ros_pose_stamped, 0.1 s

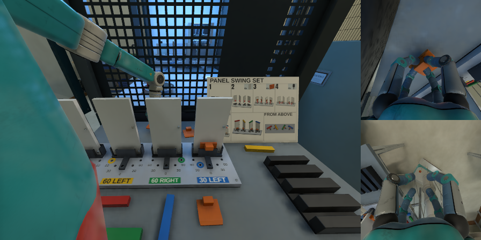R 345 -331 217, 0 0 -100, -98 21 0, 36, tips 0 -24 123, 25 0 123, 0 25 123, -25 0 123. L 390 562 41, -22 -14 -97, 60 -80 -2, 21, tips 0 17 122, 12 0 122, 0 -17 122, -13 0 122. Base. Head 49 31. Camera 135 68 380, 56 64 -52, 75 -66 0
right_pose: {position: {x: 0.3447, y: -0.3309, z: 0.2166}, orientation: {x: 0.628, y: -0.778, z: 0.000, w: 0.001}}
right_gripper: {position: 0.0361}
right_thumb: {thumb_x: 0.0000, thumb_y: -0.0245, thumb_z: 0.1231}
right_index: {index_x: 0.0248, index_y: 0.0000, index_z: 0.1229}
right_middle: {middle_x: 0.0000, middle_y: 0.0250, middle_z: 0.1229}
right_ring: {ring_x: -0.0249, ring_y: 0.0000, ring_z: 0.1233}
left_pose: {position: {x: 0.3903, y: 0.5624, z: 0.0406}, orientation: {x: 0.939, y: 0.318, z: -0.127, w: 0.031}}
left_gripper: {position: 0.0210}
left_thumb: {thumb_x: 0.0000, thumb_y: 0.0172, thumb_z: 0.1219}
left_index: {index_x: 0.0119, index_y: 0.0000, index_z: 0.1219}
left_middle: {middle_x: 0.0000, middle_y: -0.0171, middle_z: 0.1221}
left_ring: {ring_x: -0.0130, ring_y: 0.0000, ring_z: 0.1217}
base: {forward: 0.0000, left: 0.0000, turn_left: 0.000}
head: {pan: 0.850, tilt: 0.549}

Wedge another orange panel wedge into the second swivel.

right_pose: {position: {x: 0.3448, y: -0.3312, z: 0.2165}, orientation: {x: 0.628, y: -0.778, z: -0.001, w: 0.001}}
right_gripper: {position: 0.0366}
right_thumb: {thumb_x: 0.0000, thumb_y: -0.0241, thumb_z: 0.1224}
right_index: {index_x: 0.0253, index_y: 0.0000, index_z: 0.1236}
right_ring: {ring_x: -0.0255, ring_y: 0.0000, ring_z: 0.1232}
left_pose: {position: {x: 0.3946, y: 0.5464, z: 0.0801}, orientation: {x: 0.941, y: 0.308, z: -0.139, w: 0.016}}
left_gripper: {position: 0.0060}
left_thumb: {thumb_x: 0.0000, thumb_y: -0.0111, thumb_z: 0.1010}
left_index: {index_x: -0.0253, index_y: 0.0000, index_z: 0.0866}
left_middle: {middle_x: 0.0000, middle_y: 0.0217, middle_z: 0.0878}
left_ring: {ring_x: 0.0240, ring_y: 0.0000, ring_z: 0.0886}
